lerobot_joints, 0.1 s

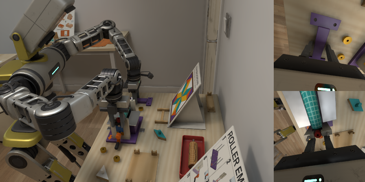R joints 100 43 -98 118 96 -86 -7, 373 -137 901, 0 0 -100, 99 -14 0, 29. L joints 106 40 -124 107 96 -65 53, 422 183 817, 0 0 -100, -14 -99 0, 46. Torso joints 336. Base. Camera 535 -863 1456, -9 87 -49, 100 5 -8
{"right_j1.pos": 100.3, "right_j2.pos": 42.7, "right_j3.pos": -97.7, "right_j4.pos": 118.3, "right_j5.pos": 96.5, "right_j6.pos": -85.8, "right_j7.pos": -7.1, "right_grip.pos": 26, "left_j1.pos": 106.5, "left_j2.pos": 40.4, "left_j3.pos": -123.7, "left_j4.pos": 107.1, "left_j5.pos": 96.0, "left_j6.pos": -65.0, "left_j7.pos": 53.4, "left_grip.pos": 42, "t1.pos": 335.9, "forward.pos": 0.0, "left.pos": 0.0, "turn_left.pos": 0.0}

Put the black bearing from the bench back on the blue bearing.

{"right_j1.pos": 100.0, "right_j2.pos": 42.7, "right_j3.pos": -97.8, "right_j4.pos": 118.2, "right_j5.pos": 96.2, "right_j6.pos": -85.5, "right_j7.pos": -7.1, "right_grip.pos": 40, "left_j1.pos": 105.9, "left_j2.pos": 40.5, "left_j3.pos": -123.4, "left_j4.pos": 107.0, "left_j5.pos": 95.6, "left_j6.pos": -65.0, "left_j7.pos": 53.4, "left_grip.pos": 5, "t1.pos": 336.1, "forward.pos": 0.0, "left.pos": 0.0, "turn_left.pos": 0.0}
